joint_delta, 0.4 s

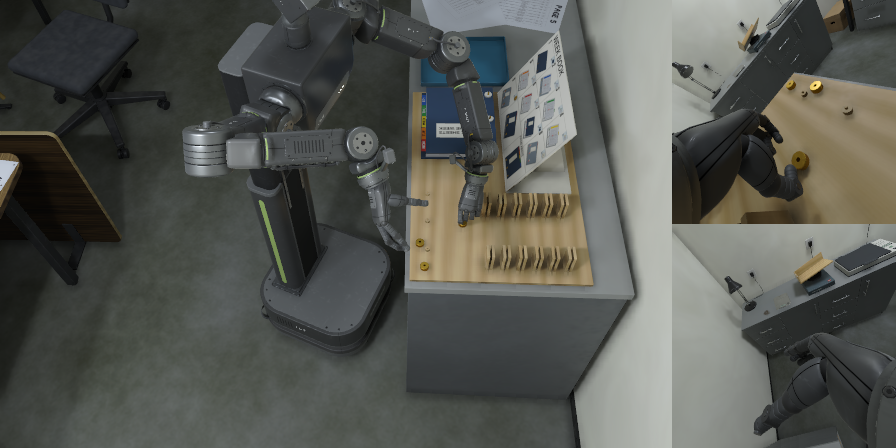R joints -4 127 15 129 -105 67 0, 496 -346 516, 83 20 -53, -5 -91 -41, 81, tips 13 -10 103, 18 89 104, 3 90 105, -11 90 102, -24 88 86. L joints 64 25 -102 71 -73 34 126, 502 34 54, -1 0 -100, -12 99 0, 20, tips 14 -16 91, 14 -62 92, 5 -36 62, -8 -33 55, -18 -33 50. Torso joints 892. Base. Camera 765 -1049 1624, -31 48 -82, 89 44 -8

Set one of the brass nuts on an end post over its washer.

R500500500500500499499500 L477480512458513500463500t500500500m500500499r500500500l500500500
